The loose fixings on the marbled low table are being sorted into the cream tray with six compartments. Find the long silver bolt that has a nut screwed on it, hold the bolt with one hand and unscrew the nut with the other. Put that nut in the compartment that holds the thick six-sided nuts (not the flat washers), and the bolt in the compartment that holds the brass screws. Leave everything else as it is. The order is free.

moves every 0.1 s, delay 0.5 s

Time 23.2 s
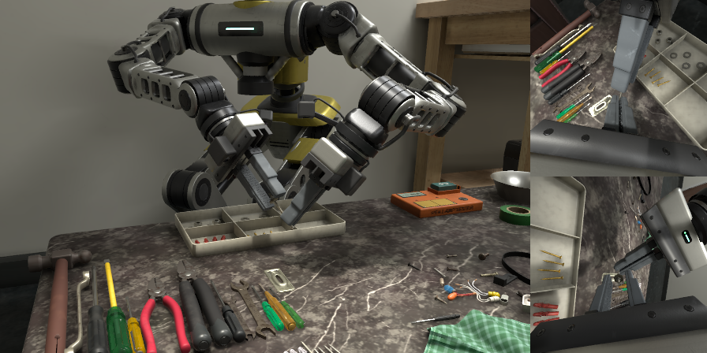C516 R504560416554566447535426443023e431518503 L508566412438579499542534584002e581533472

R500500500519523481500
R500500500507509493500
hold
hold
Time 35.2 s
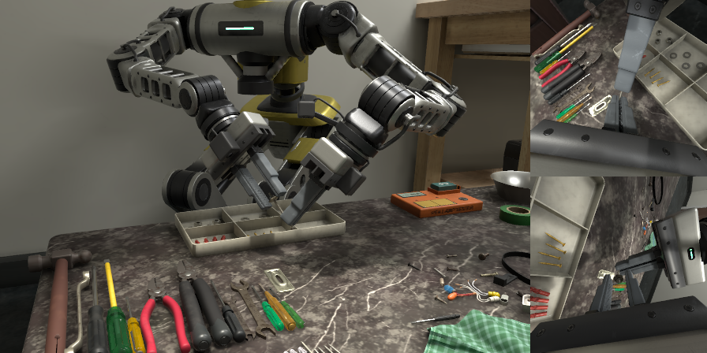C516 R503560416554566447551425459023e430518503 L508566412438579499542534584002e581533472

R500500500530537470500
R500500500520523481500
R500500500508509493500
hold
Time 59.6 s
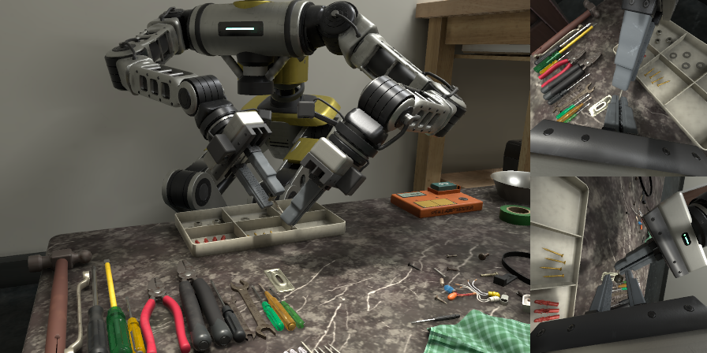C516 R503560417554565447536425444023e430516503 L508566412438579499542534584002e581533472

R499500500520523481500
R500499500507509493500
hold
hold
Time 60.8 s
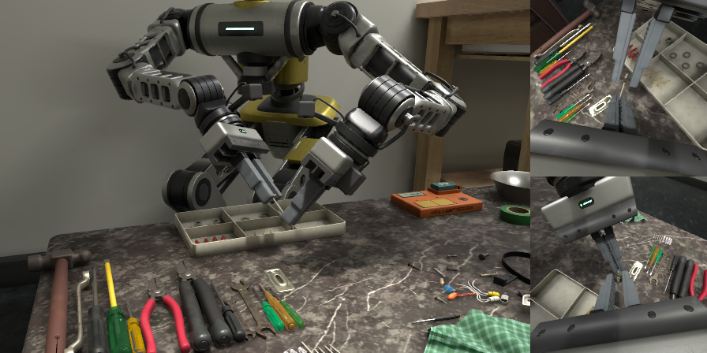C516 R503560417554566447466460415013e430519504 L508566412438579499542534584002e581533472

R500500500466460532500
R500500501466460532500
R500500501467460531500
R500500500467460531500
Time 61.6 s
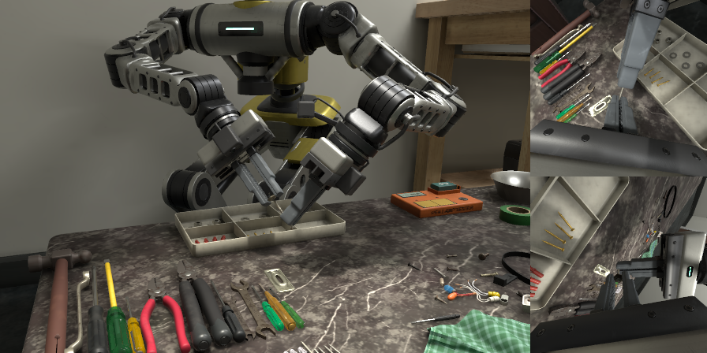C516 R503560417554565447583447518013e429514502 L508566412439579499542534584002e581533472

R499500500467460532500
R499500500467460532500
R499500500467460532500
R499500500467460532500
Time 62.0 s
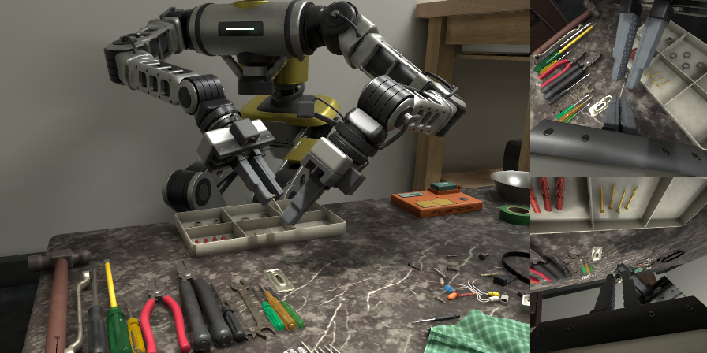C516 R503560417554565447565508575013e429512502 L508566412439579499542534584002e581533472

R499500500467460532500
R499500500467460532500
R500500500467461531500
R500500500467461531500
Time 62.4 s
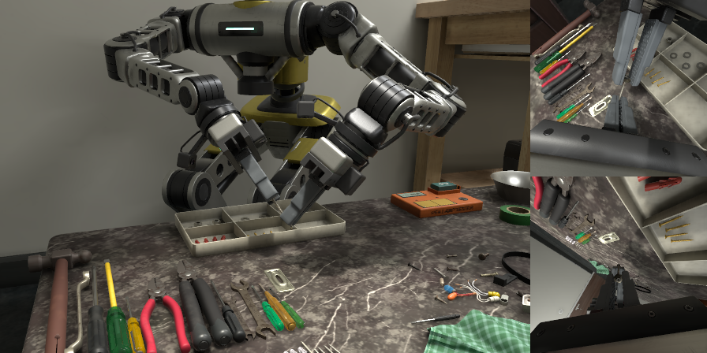C516 R503559417554566447498564577013e429511502 L507566412438579499542534584002e581533472

R500500500467460532500
R500500500469463530500
R500500500481477519500
R500499500493491508500
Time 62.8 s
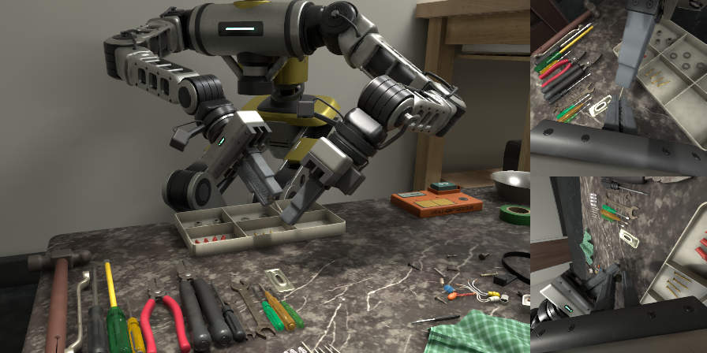C516 R503560417554565447433572520013e429510502 L507566412438579499542534584002e581533472

hold
hold
R500500500513517486510
R500500500527533474500
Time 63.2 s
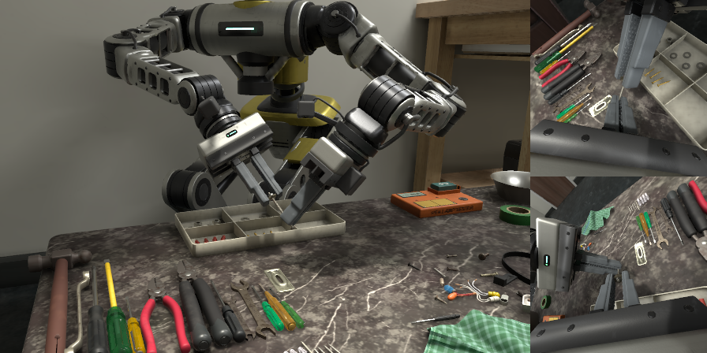C516 R503560417554565447417531453013e429510501 L508566412438579499542534584002e581533472

R499500500533539469500
R500500500533539468500
R500501500533540468500
R500500500533540468500
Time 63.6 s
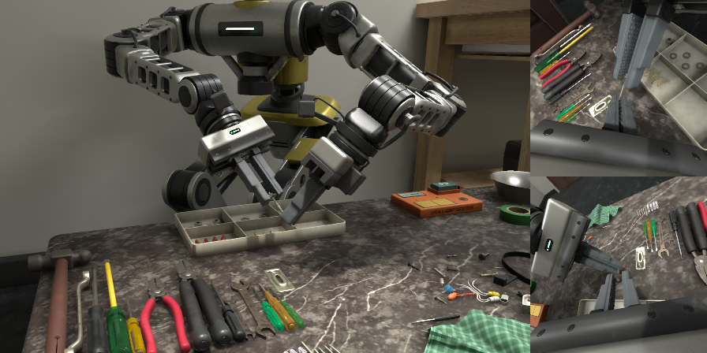C516 R503559417554566447417529452013e429510501 L508566412438579499542534584002e581533472

R501500500533540468500
R500500500533540469500e500499500
R500500500533539469500
R500500500533539468500
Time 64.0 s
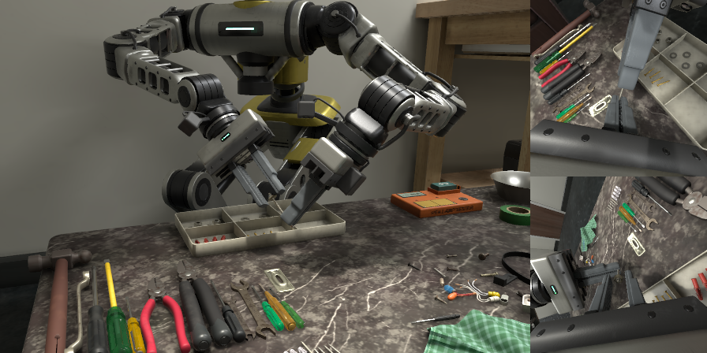C516 R503560417554566447435572523023e429511502 L508566412438579499542534584002e581533472

R500501500533540468500
R500500500533540469500
R500500500533540469500
R500500500533540468500
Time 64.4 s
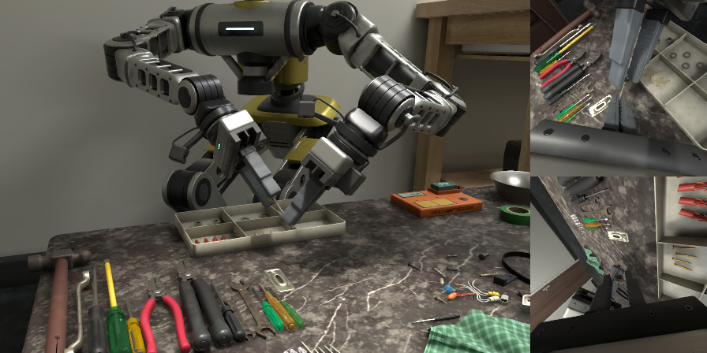C516 R503559417553566447500563578023e429511502 L508566412438579499542534584002e581533472

R500500500533540468500
R500500500533540468500
R500500500533540469500
R500500500533540469500e501501500
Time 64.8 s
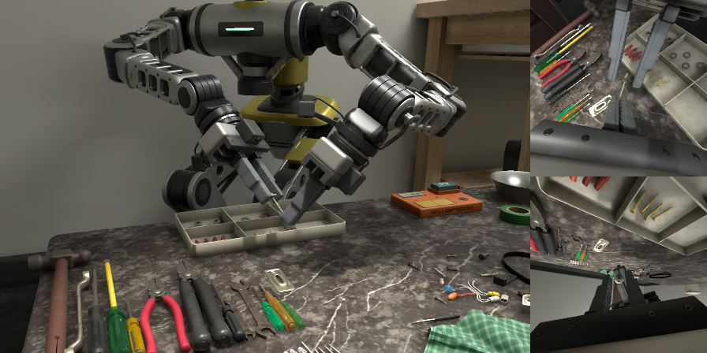C516 R503560417554566447566507575023e429512502 L508566412438579499542534584002e581533472

R500500500533540468500
R500500500533540468500
R500500500533540468500
R501500500533539468500
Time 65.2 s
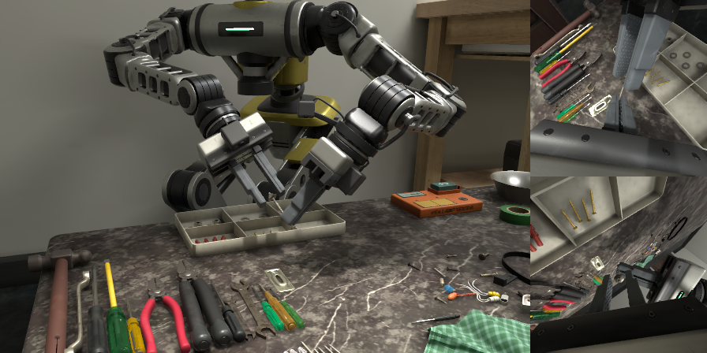C516 R503560417554566447582445516023e429514502 L508566412438579499542534584002e581533472

R500501500533539469500
R500500500533540469500
R500500500533540469500e501504501
R500500500531537470500
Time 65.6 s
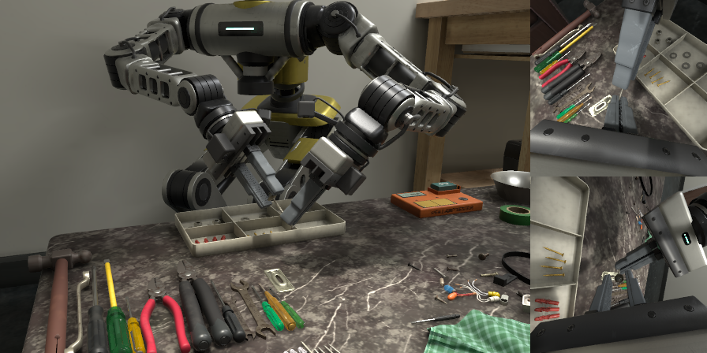C516 R503560417554566447537425445023e429516503 L508566412438579499542534584002e581533472

R500500499520524481500
hold
R500500500501501499500
hold
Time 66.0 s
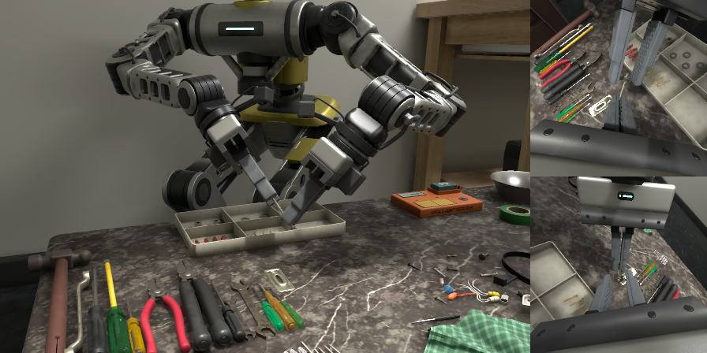C516 R503560417553566447464461415023e430519504 L508566412438579499542534584002e581533472

R500500500498497502477
R500500500486484513500
R500500500474469525500
R500500500468461531500
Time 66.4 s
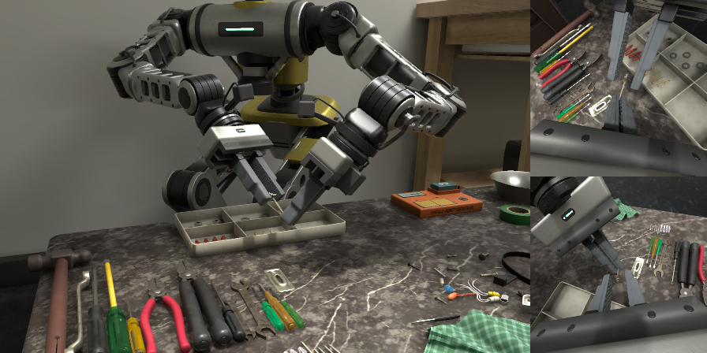C516 R503560417553566447435491424023e430519504 L508566412438579499542534584002e581533472

R500500500467460531500
R500499500467460531500
R500500500467460532500
R500500500466460532500
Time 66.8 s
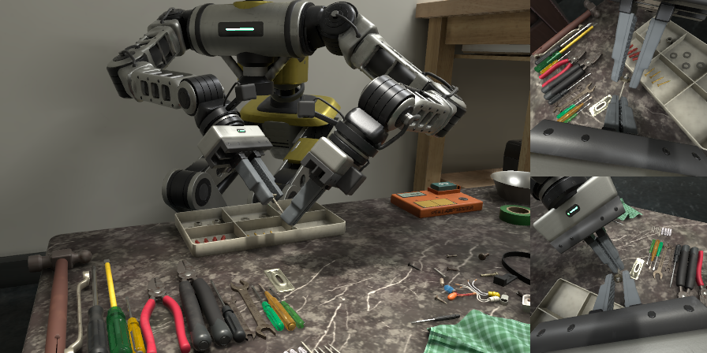C516 R503560417554566447450473417015e430518503 L508566412438579499542534584002e581533472

R500500500467460531500
R500500500467460531500
R500500501467460532500
R499500501466460532500
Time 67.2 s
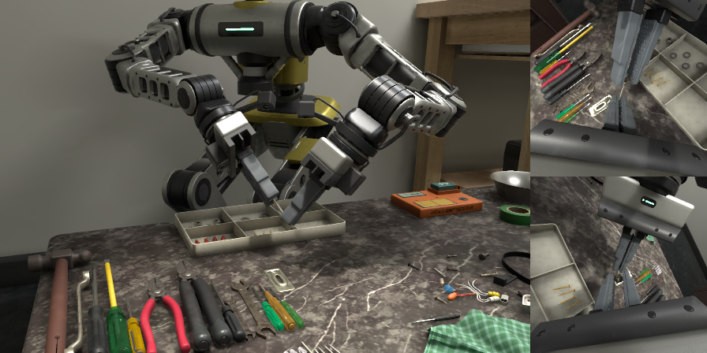C516 R503560417554566447522429433015e430516503 L508566412438579499542534584002e581533472

R499500500467460532500
R499501500467460532500
R499500500467460532500
R499500500467460531500
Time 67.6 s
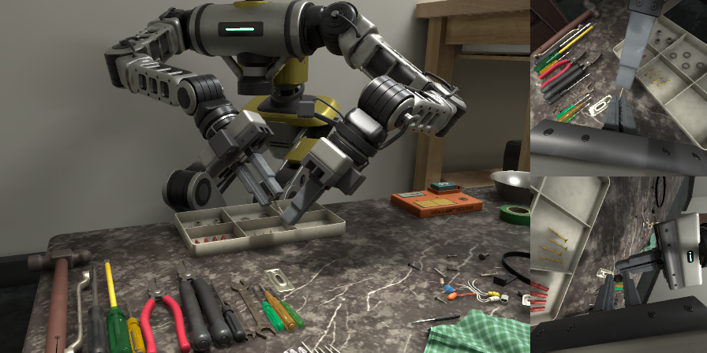C516 R503560417554566447577436500015e429514502 L508566412439579499542534584002e581533472

R499500500467461531500
R499500500467461532500
R499500500467460532500
R499500500467460532500
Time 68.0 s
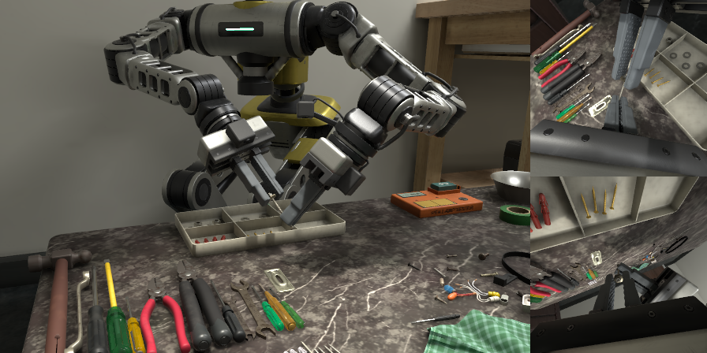C516 R503560417554565447574493566015e429512502 L507566412439579499542534584002e581533472

R499501500467460532500
R499500500467460532500
R499500500467461532500
R499500500467461532500
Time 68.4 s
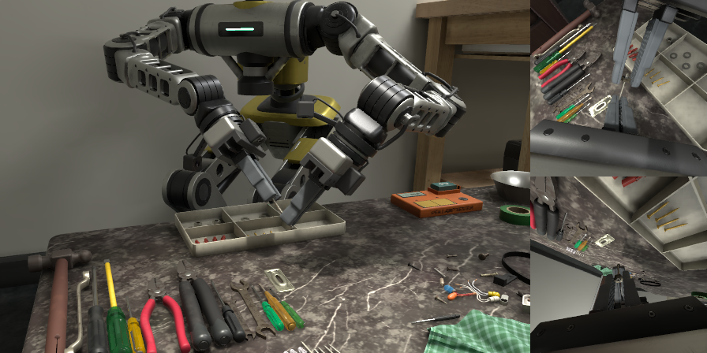C516 R503559417554565447516554583015e429511502 L507566412438579499542534584002e581533472

R499500499467460532500
R499500499467460532500
R499499500469463530500
R499499500480477519500
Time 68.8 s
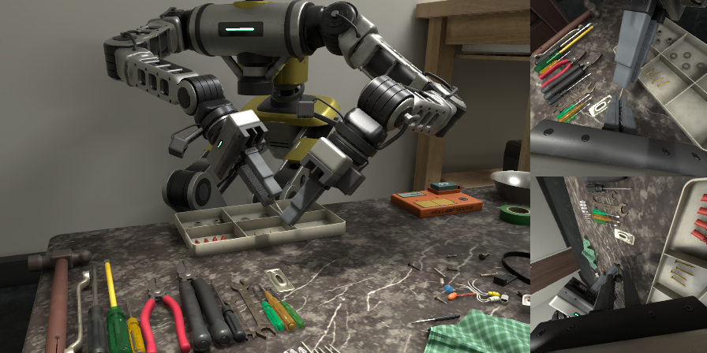C516 R503560417554566447445575537015e429510502 L507566412438579499542534584002e581533472

R500500500492491507500
hold
hold
R499499500514517487510
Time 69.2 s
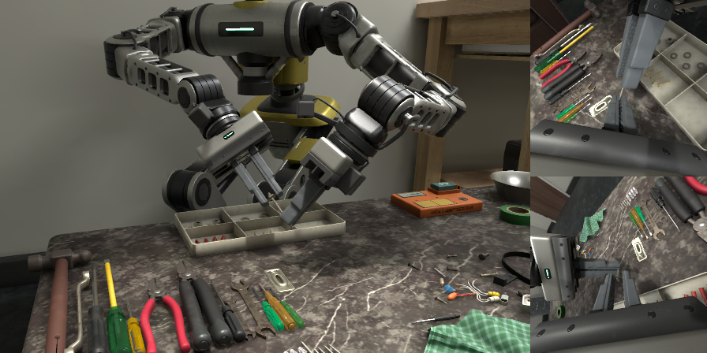C516 R503560417554566447416540464015e429510501 L507566412438579499542534584002e581533472

R499499500528533474508
R500500500533539469500
R501501500533540468500
R501500500533540468500
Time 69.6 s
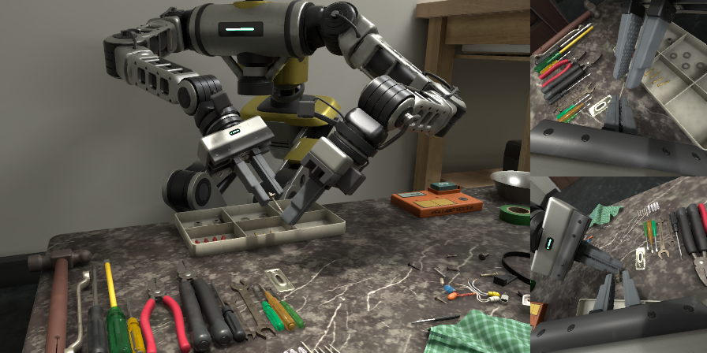C516 R503560417554565447418526448015e429510501 L508566412438579499542534584002e581533472

R500499500533540468500
R500500500533540468500e500499500
R500500500533540468500
R500500500533540469500
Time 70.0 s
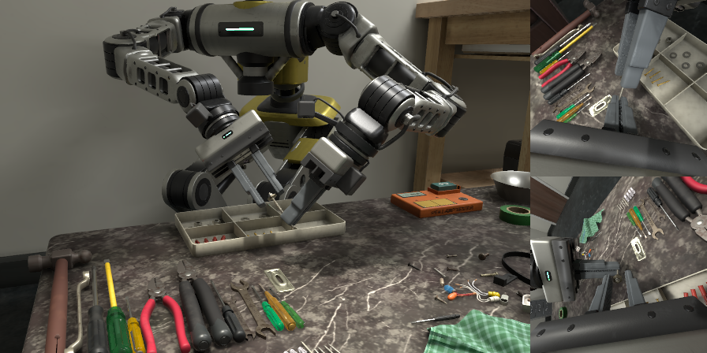C516 R502560417554566447424565503023e429511502 L508566412439579499542534584002e581533472

R500500500533540469500
R501500500533540468500
R501500500533540468500
R500500500533540468500
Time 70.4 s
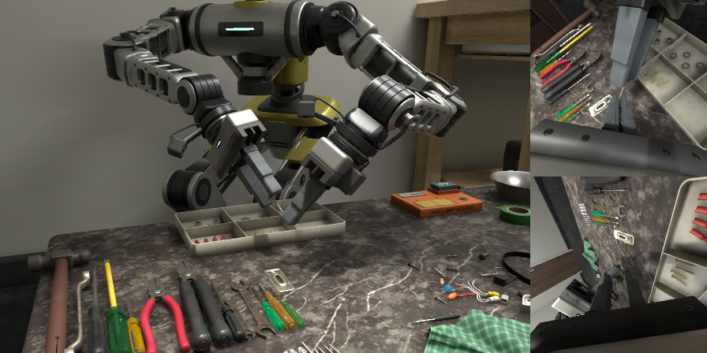C516 R502560417554565447481571568023e429511502 L508566412438579499542534584002e581533472

R500500500533540468500
R499500500533540468500e500501499
R500500500533540468500
R500500500533539468500
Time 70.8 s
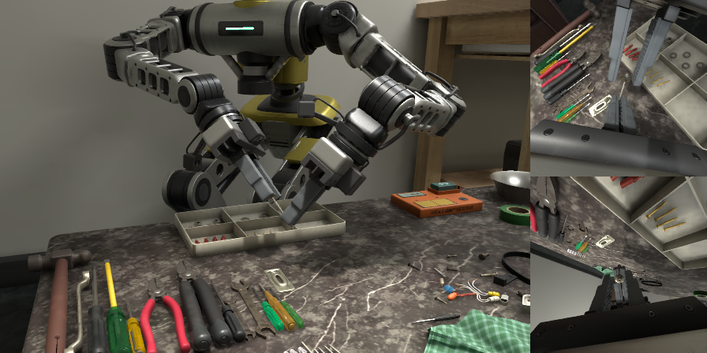C516 R503560417554566447552524582023e429512502 L508566412438579499542534584002e581533472

R500500500533539468500
R499500500533540469500
R500500500534540469500
R500500500534540468500
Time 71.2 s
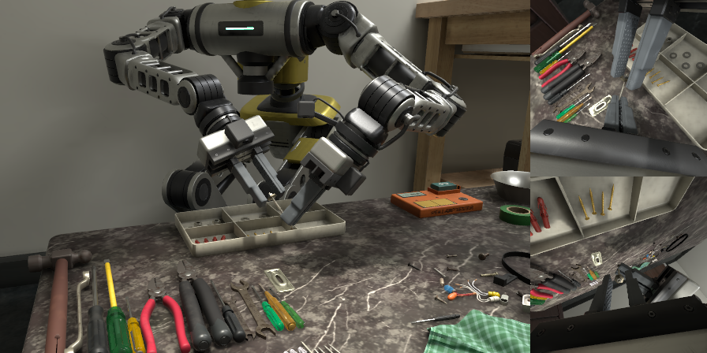C516 R502559417554566447584459534023e429513502 L508566412438579499542534584002e581533472

R500500500533540468500
R500500500533540469500
R500500499533540469500
R501500500533540468500
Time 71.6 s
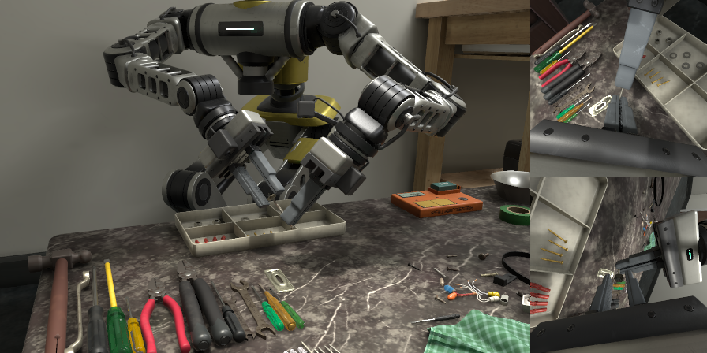C516 R502559417554566447553425461023e429515503 L508566412438579499542534584002e581533472

R500500500531537470500
R500500500520523481500e500501501
R500500500
hold
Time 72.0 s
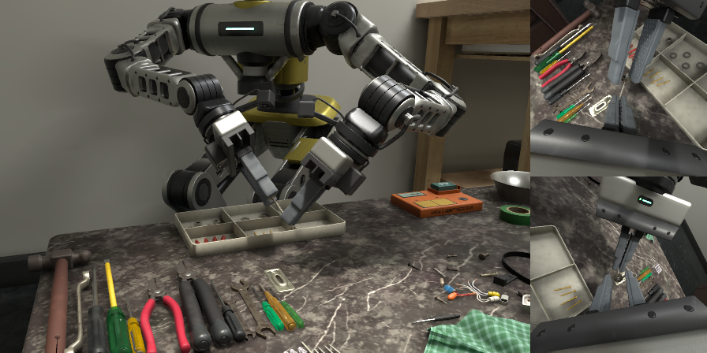C516 R502559417554566447482447417023e430517503 L508566412438579499542534584002e581533472

R500500500500500500500
hold
hold
R500500500486484513477
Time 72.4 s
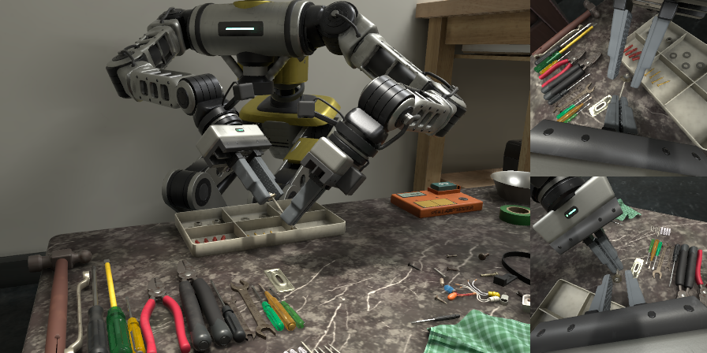C516 R502559417554566447436492424023e430518504 L508566412438579499542534584002e581533472

R500500500473468526500
R500500500467461531500
R500499500467460532500
R500499500467460532500
R500499500467460531500
R500500500467460531500
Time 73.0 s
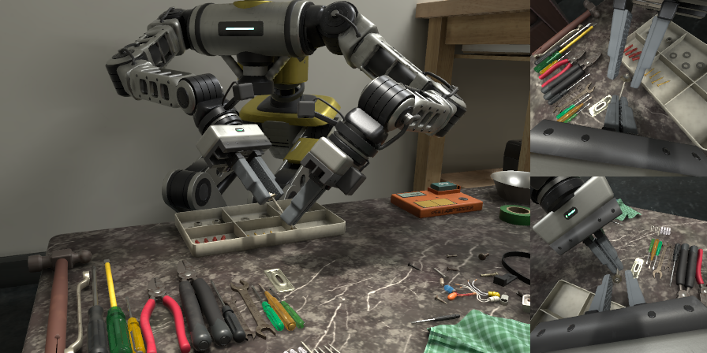C516 R503560417554566447451474417013e430517503 L508566412438579499542534584002e581533472

R500500500466460531500
R500500500467460531500
R500500500467461532500
R499500500467461532500
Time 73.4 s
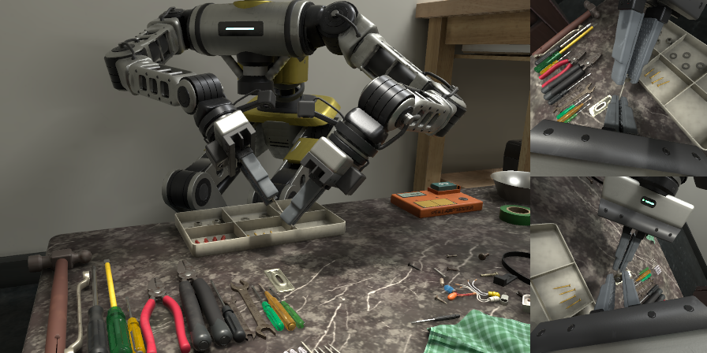C516 R502559417554566447522429433013e429515503 L508566412438579499542534584002e581533472

R499500500467460532500
R499500500467460531500
R499500500467460531500
R499500500467460532500
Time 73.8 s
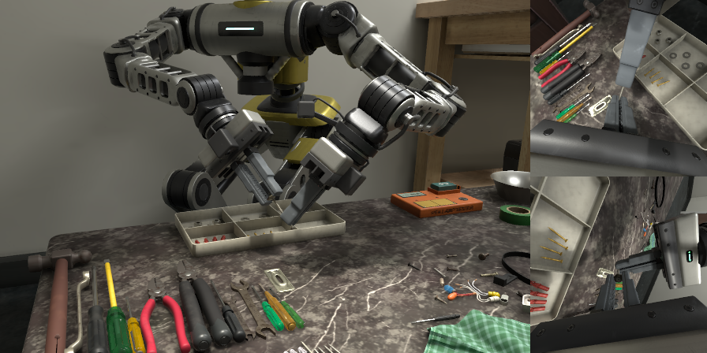C516 R503559417554566447577436499013e429513502 L508566412438579499542534584002e581533472

R499500500467461532500
R499500500467461532500
R499500499467460532500
R499500499467460532500
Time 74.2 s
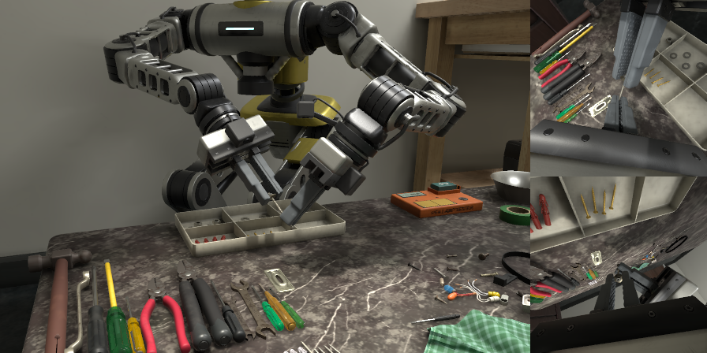C516 R503559417554565447575491566013e429512502 L507566412438579499542534584002e581533472

R498500500467460531500
R498500500467460531500
R499500499467461532500
R499500499466461532500
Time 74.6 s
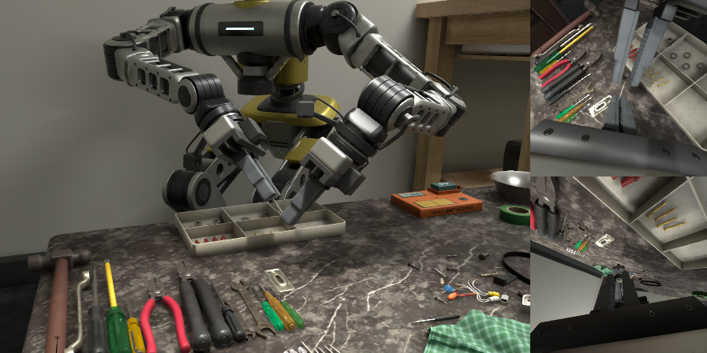C516 R503559417554566447517553583013e429511502 L507566412438579499542534584002e581533472

R499499499466460532500
R499499499467460532500
R499499499469463530500
R499499499480477518500
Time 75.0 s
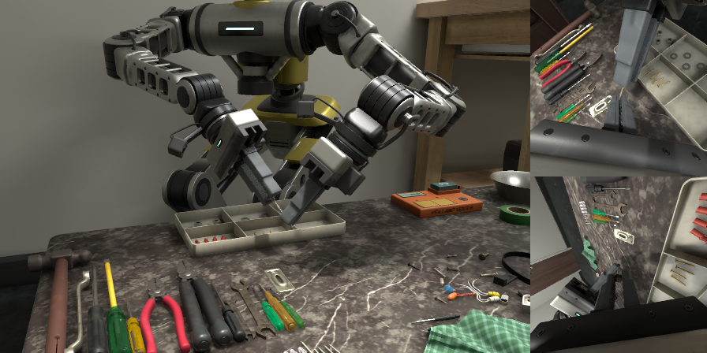C516 R503559417554566448446575538013e429510502 L507566412438579499542534584002e581533472

R499500499492492507500
hold
hold
R499499500514517487510
